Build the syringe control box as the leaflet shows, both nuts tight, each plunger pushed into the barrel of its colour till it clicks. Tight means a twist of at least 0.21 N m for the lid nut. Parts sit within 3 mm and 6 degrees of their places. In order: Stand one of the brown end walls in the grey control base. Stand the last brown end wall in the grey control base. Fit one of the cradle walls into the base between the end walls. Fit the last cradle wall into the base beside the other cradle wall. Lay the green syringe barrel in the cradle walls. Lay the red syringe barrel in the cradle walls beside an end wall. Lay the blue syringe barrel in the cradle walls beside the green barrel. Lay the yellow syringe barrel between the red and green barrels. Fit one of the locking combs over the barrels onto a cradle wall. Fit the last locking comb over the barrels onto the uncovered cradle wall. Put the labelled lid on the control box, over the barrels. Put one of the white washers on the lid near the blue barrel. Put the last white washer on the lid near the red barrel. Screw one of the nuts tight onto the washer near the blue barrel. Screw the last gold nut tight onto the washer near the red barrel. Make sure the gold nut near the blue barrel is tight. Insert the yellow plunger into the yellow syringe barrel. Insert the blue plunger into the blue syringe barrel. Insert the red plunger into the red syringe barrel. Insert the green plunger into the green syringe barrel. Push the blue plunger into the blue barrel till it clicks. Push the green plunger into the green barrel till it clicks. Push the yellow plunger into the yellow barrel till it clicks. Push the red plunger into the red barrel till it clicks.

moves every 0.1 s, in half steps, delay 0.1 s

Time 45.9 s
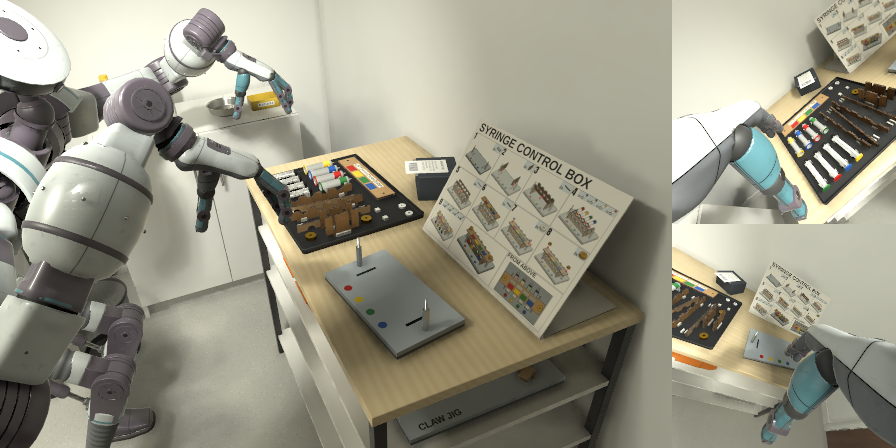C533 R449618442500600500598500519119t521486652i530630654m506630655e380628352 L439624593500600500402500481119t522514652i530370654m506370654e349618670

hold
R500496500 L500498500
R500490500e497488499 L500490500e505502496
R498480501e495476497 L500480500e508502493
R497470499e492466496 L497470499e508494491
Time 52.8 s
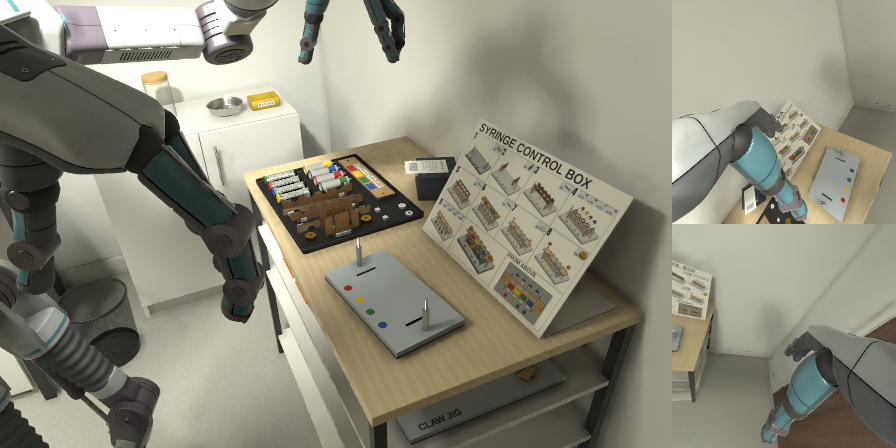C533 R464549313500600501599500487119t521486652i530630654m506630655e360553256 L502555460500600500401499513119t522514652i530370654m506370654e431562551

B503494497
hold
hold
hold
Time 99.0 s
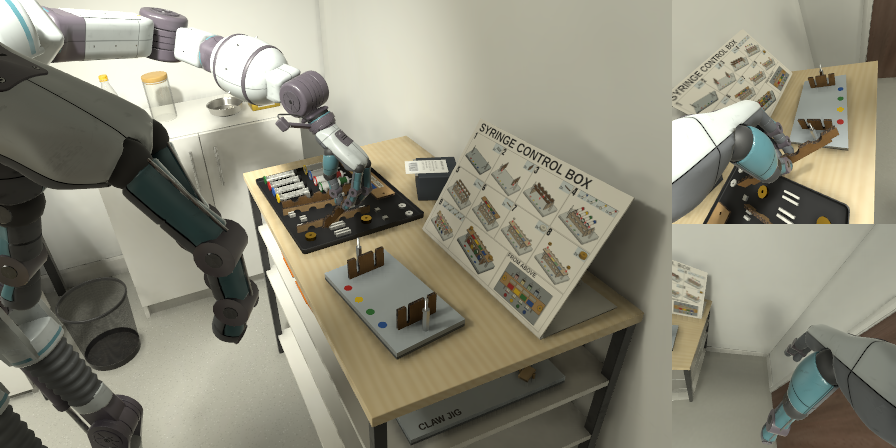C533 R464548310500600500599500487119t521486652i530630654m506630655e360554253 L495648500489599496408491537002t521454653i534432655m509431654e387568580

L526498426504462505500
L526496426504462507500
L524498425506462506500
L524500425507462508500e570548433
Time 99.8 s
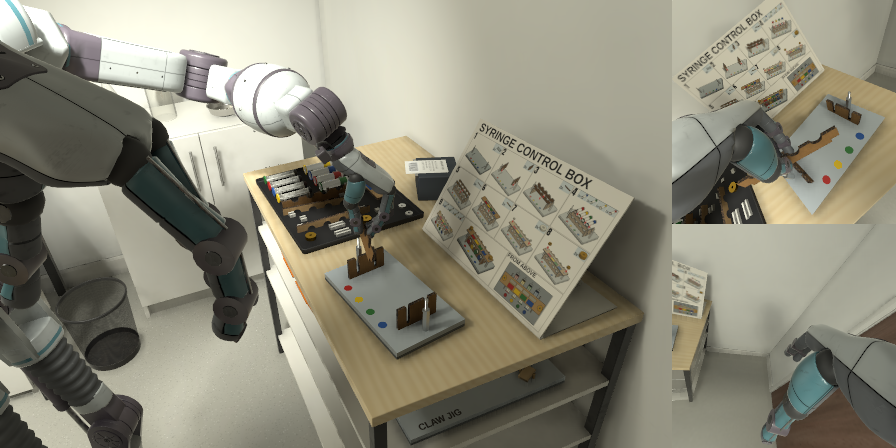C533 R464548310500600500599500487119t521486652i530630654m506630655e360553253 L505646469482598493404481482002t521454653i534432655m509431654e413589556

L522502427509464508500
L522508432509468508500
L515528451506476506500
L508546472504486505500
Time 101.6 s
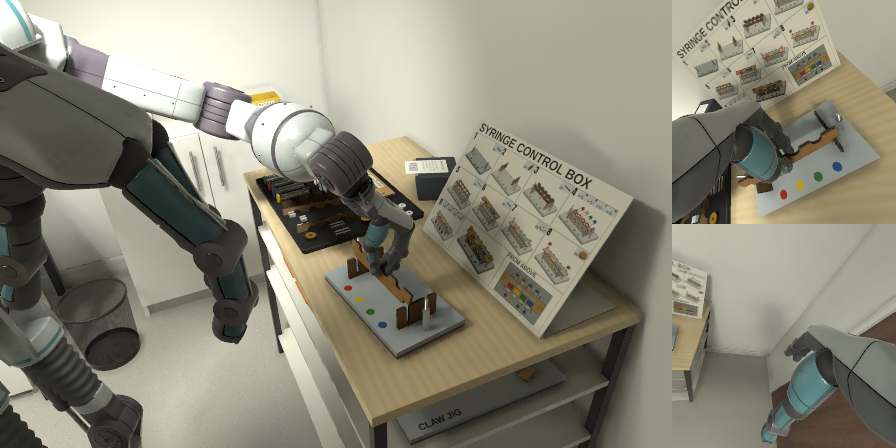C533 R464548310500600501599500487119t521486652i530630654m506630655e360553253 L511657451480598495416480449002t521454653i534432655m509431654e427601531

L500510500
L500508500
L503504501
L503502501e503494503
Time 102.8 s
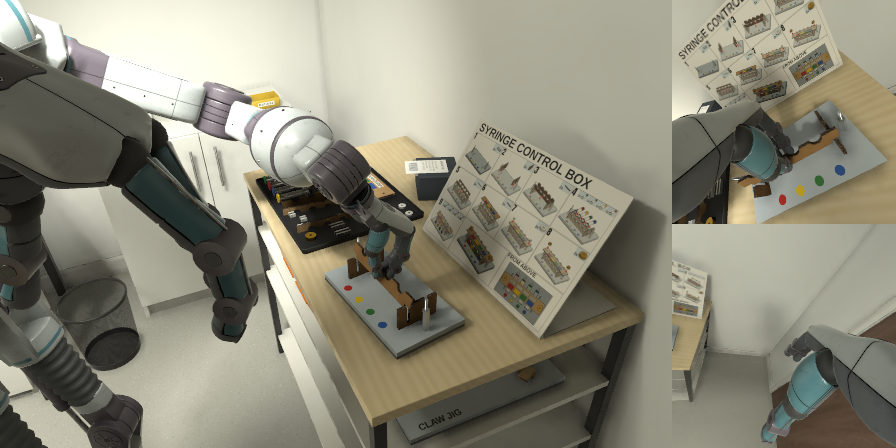C533 R464548310500600501599500487119t521486652i530630654m506630655e360554253 L512660452485599498415486449002t521454653i534432654m509431654e426601531

L489508493516502472500
L492510496511502482500
L497510499
L500508500
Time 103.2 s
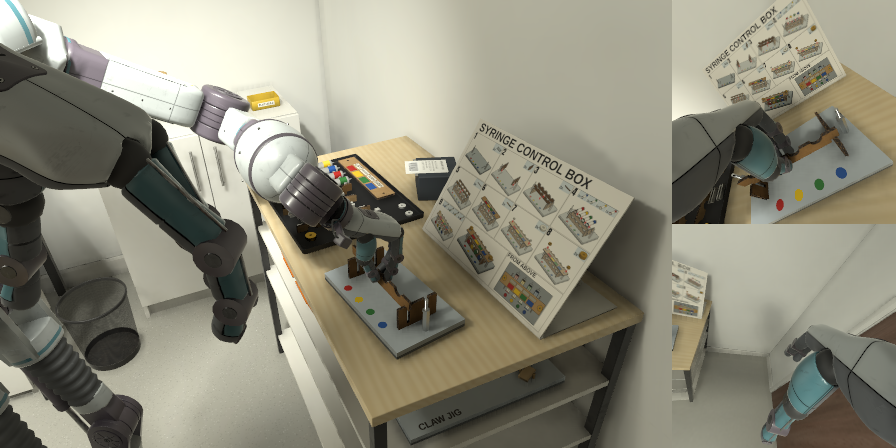C533 R464548310500600501599500487119t521486652i530630654m506630655e360554253 L510661451502600508414506450002t521454653i534432655m509431654e424603532

hold
L500502500
hold
hold
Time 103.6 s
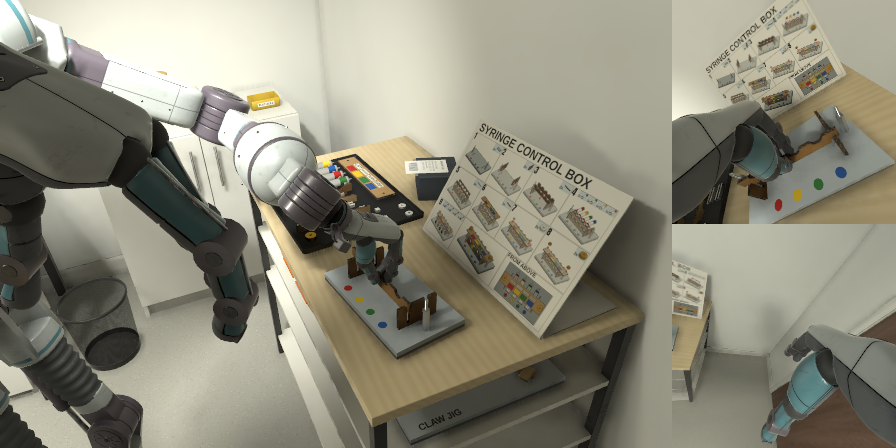C533 R464548310500600501599500487119t521486652i530630654m506630655e360554253 L510662451503600508414506450002t521454653i534432655m509431654e424604531

hold
L499510498498500501500
L499520498497498503500
L499524498
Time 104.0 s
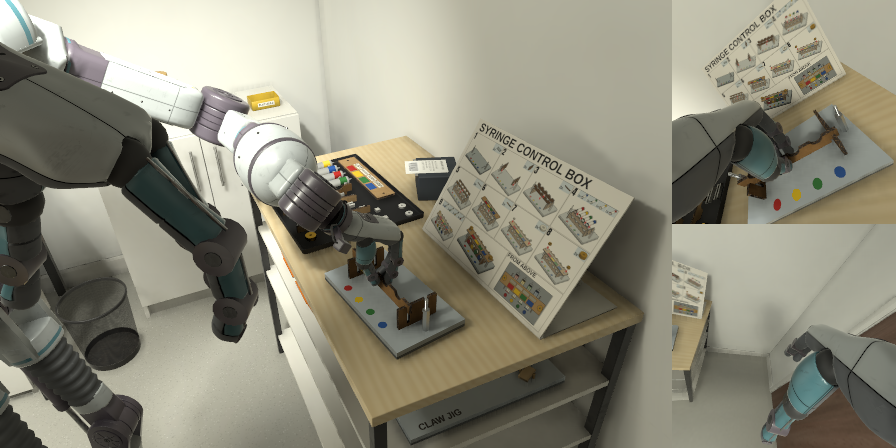C533 R464548310500600501599500487119t521486652i530630654m506630655e360554253 L510663451502600507414506449002t521454653i534432655m509431654e424604531

L500520500
L500518500e498500501
L500514500
L502508499
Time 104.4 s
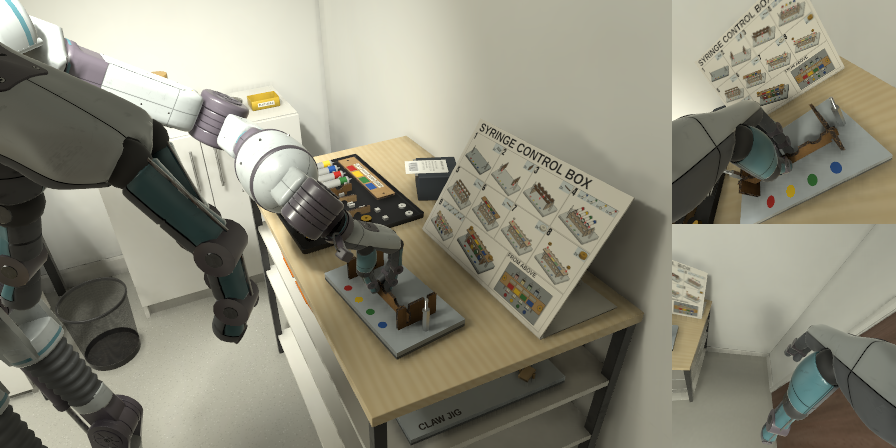C533 R464548310500600500599500487119t521486652i530630654m506630655e360554253 L510668451501600507414504449002t521454653i534432655m509431654e423606530

L501506497
L503502497
L503502497499500498500
L499504498497500499500
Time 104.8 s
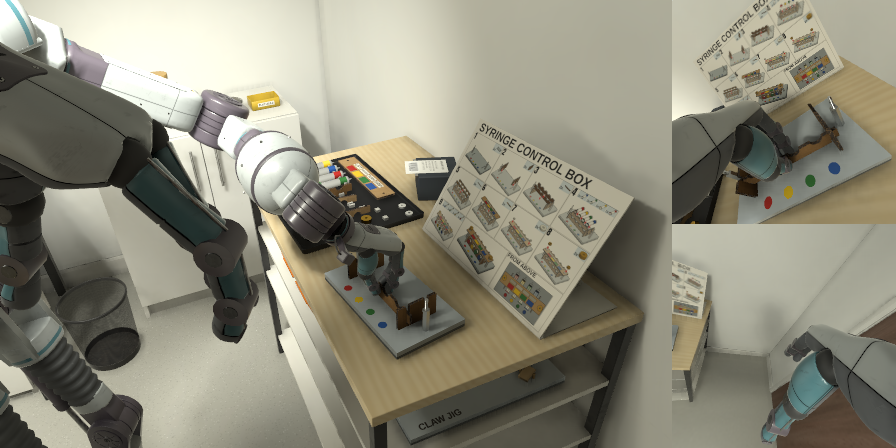C533 R464548310500600501599500487119t521486652i530630654m506630655e360553253 L511669450501600507414505449002t521454653i534432655m509431654e424606530

L498506501495500497500
L499506503495500497500
L499508503495500497500
L499506503
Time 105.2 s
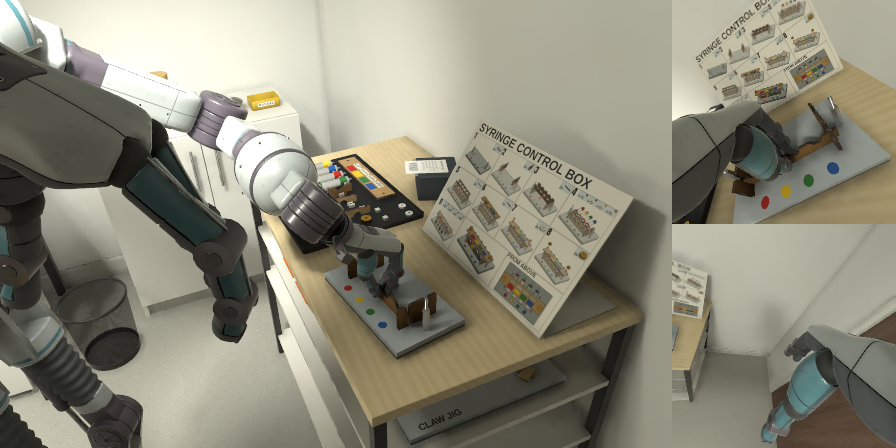C533 R464548310500600501599500487119t521486652i530630654m506630655e360553253 L511670450503600504414504449002t521454653i534432655m509431654e422606531

L498504501
L500504500
hold
hold
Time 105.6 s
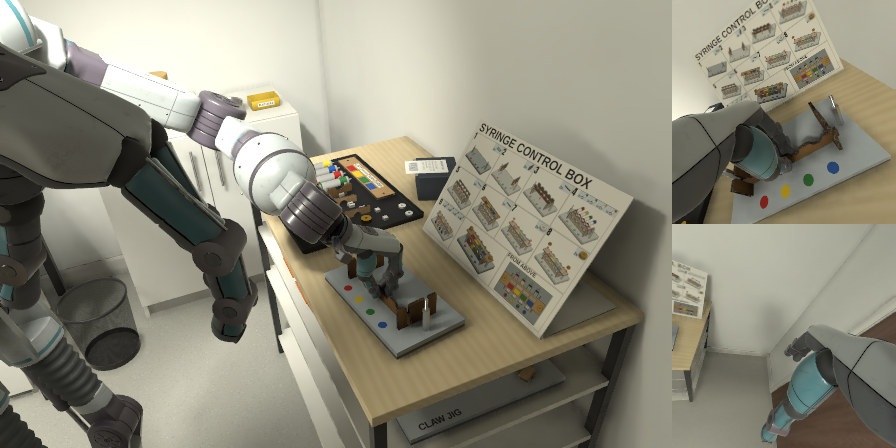C533 R464548310500600501599500487119t521486652i530630654m506630655e360553253 L511670450504600503414504448002t520454653i534432654m509431654e422607531

hold
Lt500495498i500502499m500502499
Lt500501500i500501500m500501500
Li500499500m500499500
Lt500501500
Li500499500m500498500
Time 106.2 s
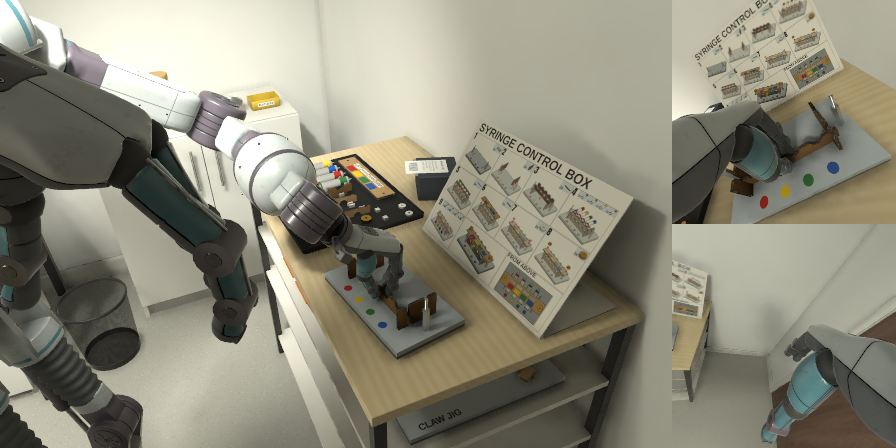C533 R464548310500600501599500487119t521486652i530630654m506630655e360553253 L511671450503600503414504448004t520455653i534431655m509430654e422607531

Lt500501500i500498500
Lt500505500i500495500m500495500
Lm500497500
Lt501503500
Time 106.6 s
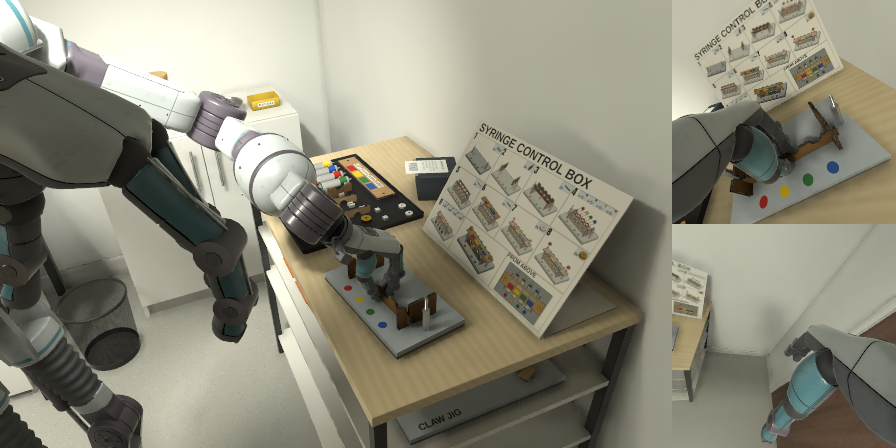C533 R464548310500600501599500487119t521486652i530630654m506630655e360553253 L511671450503600503414504448010t520458653i534428655m509427654e422607531

Lt501500500m500499500
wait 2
L500488500i500499500
L500474500
L500458500
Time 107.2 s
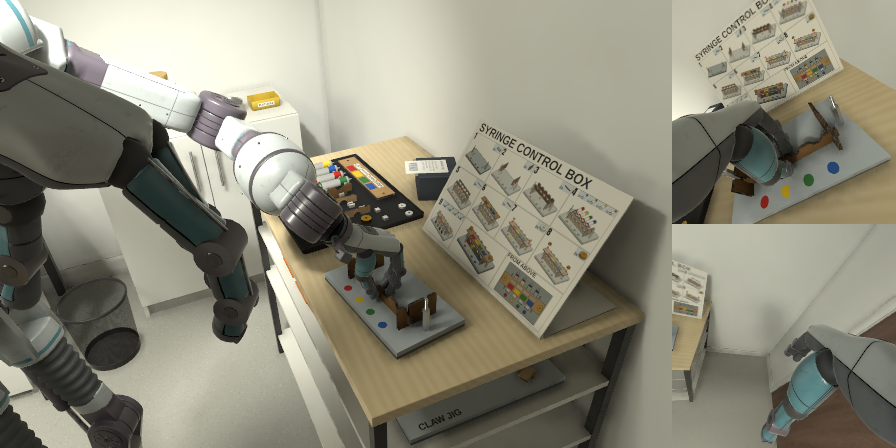C533 R464548310500600501599500487119t521486652i530630654m506630655e360553253 L511669450504600503414504448013t521459653i534425655m509425654e422607531

L498446501e510478511
L497422505500502500500e514466517
L496408514500506500500e509460528
L487428542501518502500e484454560
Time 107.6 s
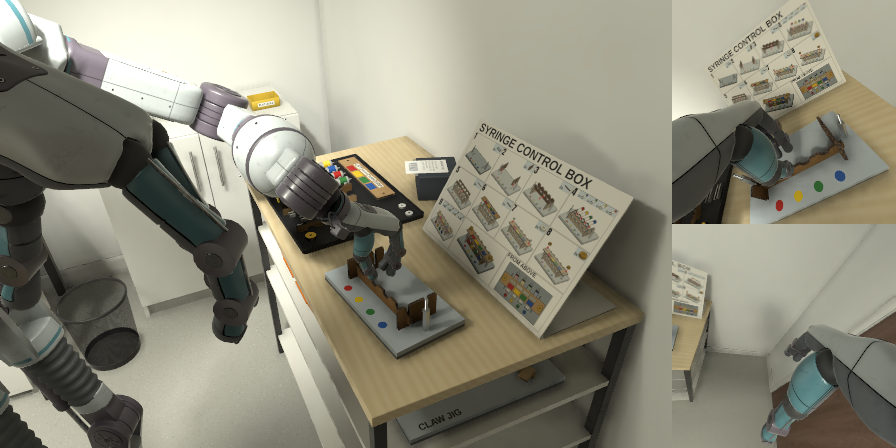C533 R464548310500600501599500487119t521486652i530630654m506630655e360554253 L510655451504600502414505449014t521459653i534425655m509425654e424602534

L475460571501532504500e457450592
L471484590501540502500e435444610
L468498595501540502500e424442609
L468504595499540503500e420436602
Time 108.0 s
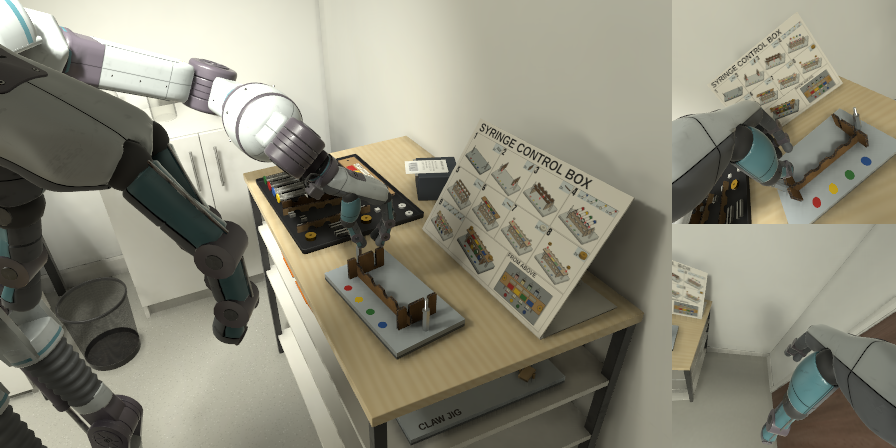C533 R464549310500600501599500487119t521486652i530630654m506630655e360554253 L505648465504600503405504470014t521459653i534425655m509425654e416592550

L469506592499540503500e417430595
L467508591499542503500
L469504592499542503500
L468506595499540503500
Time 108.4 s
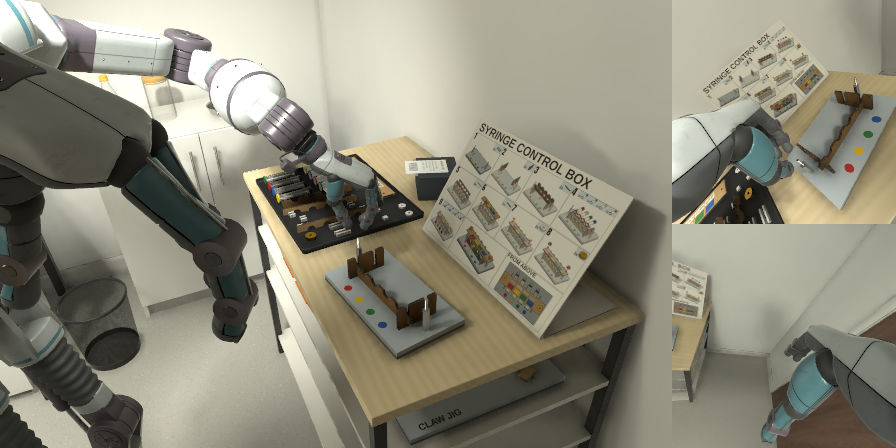C533 R464548310500600501599500487119t521486652i530630654m506630655e360553253 L499649484503600503400503499014t521459653i534425655m509425654e400578570

L468506595499540503500
L470506594499540503500
L470506594497542503500
L469506592497540503500
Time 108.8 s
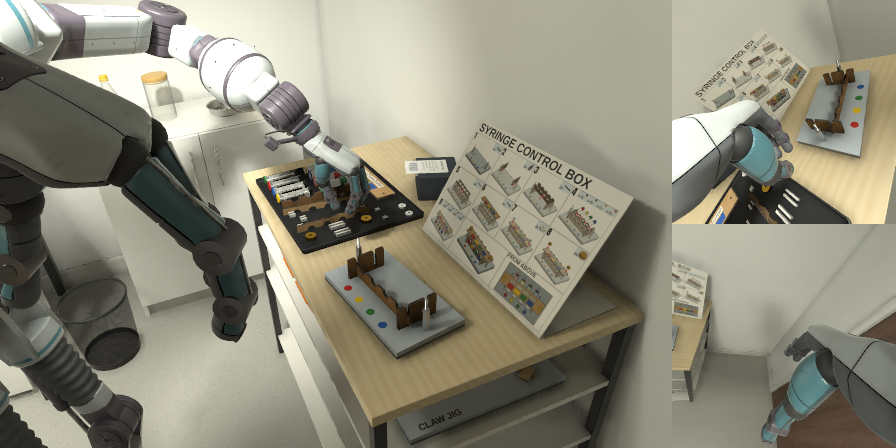C533 R464548310500600501599500487119t521486652i530630654m506630655e360553253 L492650504502600503404501528014t521459653i534425655m509425654e385564582

L471506592499538503500
L474504587498536501500
L476504581498534501500
L476506580499534503500
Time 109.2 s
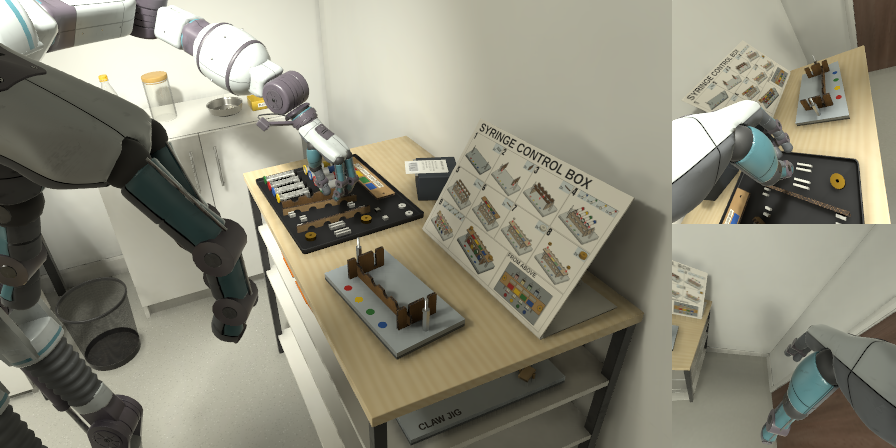C533 R464548310500600501599500487119t521486652i530630654m506630655e360553253 L486650522502600501416501554014t521459653i534425655m509425654e374552587

L476506580499534503500
L476506581501534502500
L474506587501536502500
L471506590499540503500
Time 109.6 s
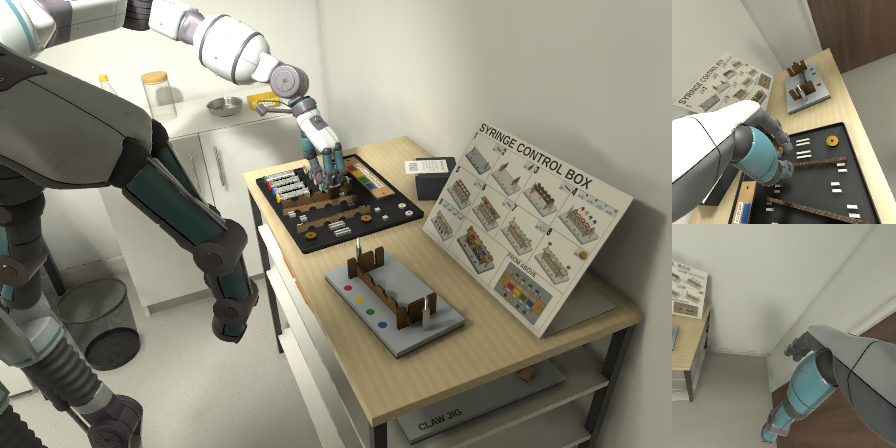C533 R464548310500600501599500487119t521486652i530630654m506630655e360553253 L481651538501600501432500573014t521459653i534425655m509425654e369547589

L471506590499540503500
L473512585499536503500
L481526565501528502500
L489538544501518502500
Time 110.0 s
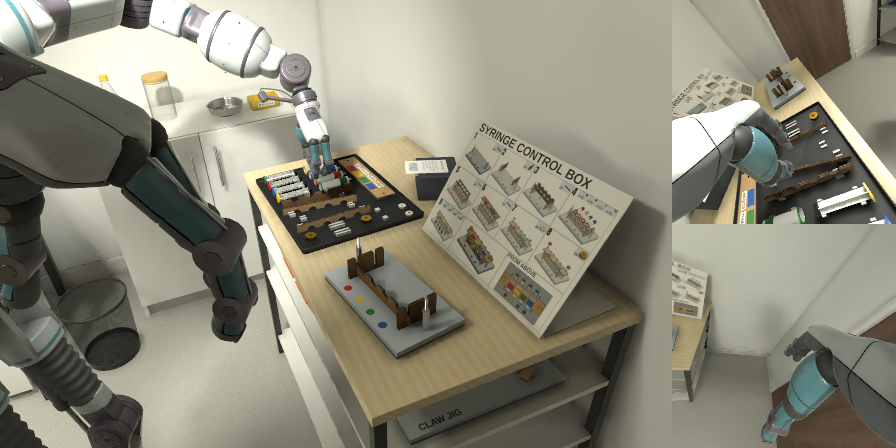C533 R464548310500600501599500487119t521486652i530630654m506630655e360553253 L475653556501600500454500589014t521459653i534425655m509425654e368546589

L494538521501510502500
L498528507
L499516503
L498508501
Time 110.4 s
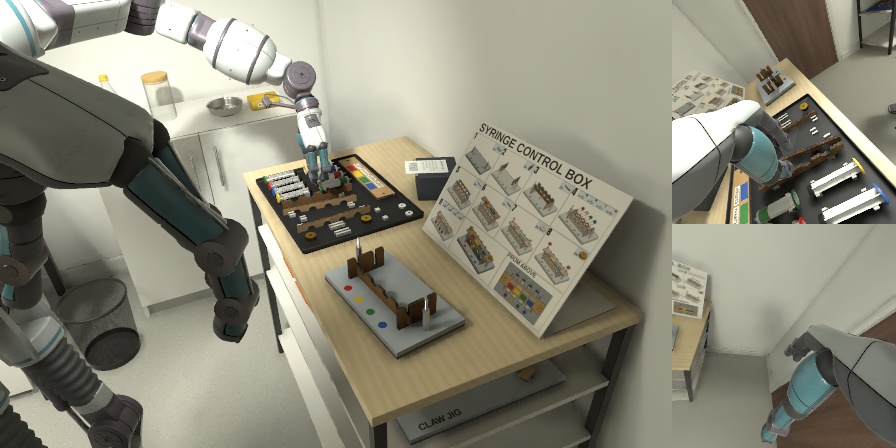C533 R464548310500600500599500487119t521486652i530630654m506630655e360554253 L474660560500600500460500592014t521459653i534425655m509425654e370550588

hold
hold
hold
L502512499
L501526497
